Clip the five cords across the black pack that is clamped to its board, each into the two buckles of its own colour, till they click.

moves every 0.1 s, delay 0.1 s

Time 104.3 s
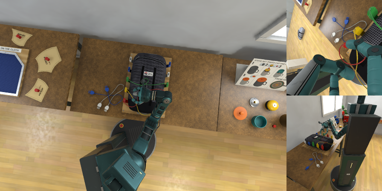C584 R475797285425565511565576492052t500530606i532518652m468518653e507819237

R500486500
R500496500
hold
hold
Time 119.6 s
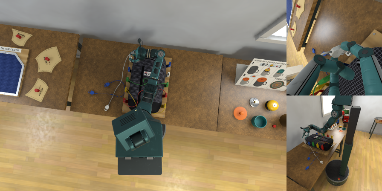C584 R467828363424564511564576491036t500530606i522512656m479512656e504805292

R501507499500499501500
R502513498500499502500
R501514499500499502500
R500512500
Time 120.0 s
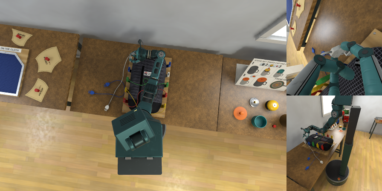C584 R468833363423563509562578492036t500529606i522512656m479512656e505804293

R500509500
R500508500
R500508500
R500508500
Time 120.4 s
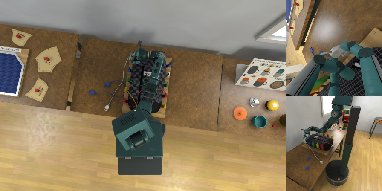C584 R468837363423563509562578492036t500530606i522512656m479512656e505804293

R500510500
R500512500
R499512500
R498512500
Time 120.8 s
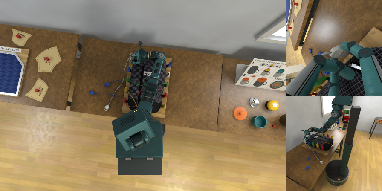C584 R468839363422562510562578492036t500529606i521512656m479512656e505803295

R497513500
R497512501
hold
R498509500
